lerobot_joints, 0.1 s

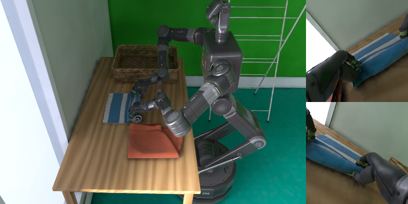R joints 84 35 -125 116 -4 -70 124, 479 -94 32, 37 15 -92, 92 2 38, 9, tips 17 40 121, 21 64 125, 4 64 124, -13 62 122, -28 62 110. L joints 65 42 -100 116 -6 -66 104, 482 101 34, 36 -16 -92, -93 1 -37, 1, tips 17 -44 121, 21 -60 125, 4 -60 124, -13 -58 122, -28 -59 110. Torso joints 271. Base. Camera 346 1301 1080, 2 -78 -62, -100 -2 0
{"right_j1.pos": 84.1, "right_j2.pos": 34.6, "right_j3.pos": -124.7, "right_j4.pos": 116.1, "right_j5.pos": -4.0, "right_j6.pos": -69.7, "right_j7.pos": 123.5, "right_grip.pos": 10, "right_thumb_x.pos": 17.0, "right_thumb_y.pos": 39.7, "right_thumb_z.pos": 121.0, "right_index_x.pos": 21.3, "right_index_y.pos": 64.3, "right_index_z.pos": 124.7, "right_middle_x.pos": 3.9, "right_middle_y.pos": 63.6, "right_middle_z.pos": 124.4, "right_ring_x.pos": -12.5, "right_ring_y.pos": 62.2, "right_ring_z.pos": 121.8, "right_little_x.pos": -27.5, "right_little_y.pos": 62.3, "right_little_z.pos": 109.6, "left_j1.pos": 65.2, "left_j2.pos": 42.4, "left_j3.pos": -100.4, "left_j4.pos": 116.1, "left_j5.pos": -5.7, "left_j6.pos": -66.3, "left_j7.pos": 104.5, "left_grip.pos": 1, "left_thumb_x.pos": 16.9, "left_thumb_y.pos": -43.5, "left_thumb_z.pos": 120.6, "left_index_x.pos": 20.8, "left_index_y.pos": -59.7, "left_index_z.pos": 124.9, "left_middle_x.pos": 4.2, "left_middle_y.pos": -60.2, "left_middle_z.pos": 123.7, "left_ring_x.pos": -12.8, "left_ring_y.pos": -58.0, "left_ring_z.pos": 121.8, "left_little_x.pos": -28.0, "left_little_y.pos": -59.4, "left_little_z.pos": 109.6, "t1.pos": 270.8, "forward.pos": 0.0, "left.pos": 0.0, "turn_left.pos": 0.0}

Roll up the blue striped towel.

{"right_j1.pos": 83.8, "right_j2.pos": 34.6, "right_j3.pos": -124.3, "right_j4.pos": 115.8, "right_j5.pos": -4.4, "right_j6.pos": -69.9, "right_j7.pos": 124.0, "right_grip.pos": 1, "right_thumb_x.pos": 18.9, "right_thumb_y.pos": 60.7, "right_thumb_z.pos": 112.0, "right_index_x.pos": 20.3, "right_index_y.pos": 47.2, "right_index_z.pos": 119.6, "right_middle_x.pos": 3.9, "right_middle_y.pos": 55.6, "right_middle_z.pos": 122.4, "right_ring_x.pos": -12.5, "right_ring_y.pos": 58.4, "right_ring_z.pos": 121.9, "right_little_x.pos": -27.5, "right_little_y.pos": 60.6, "right_little_z.pos": 109.6, "left_j1.pos": 64.6, "left_j2.pos": 42.3, "left_j3.pos": -100.4, "left_j4.pos": 115.8, "left_j5.pos": -7.3, "left_j6.pos": -66.8, "left_j7.pos": 105.1, "left_grip.pos": 0, "left_thumb_x.pos": 18.8, "left_thumb_y.pos": -63.4, "left_thumb_z.pos": 111.5, "left_index_x.pos": 19.8, "left_index_y.pos": -42.7, "left_index_z.pos": 117.9, "left_middle_x.pos": 4.2, "left_middle_y.pos": -54.7, "left_middle_z.pos": 121.7, "left_ring_x.pos": -12.8, "left_ring_y.pos": -56.7, "left_ring_z.pos": 121.1, "left_little_x.pos": -28.0, "left_little_y.pos": -58.0, "left_little_z.pos": 109.6, "t1.pos": 270.7, "forward.pos": 0.1, "left.pos": 0.0, "turn_left.pos": 0.0}
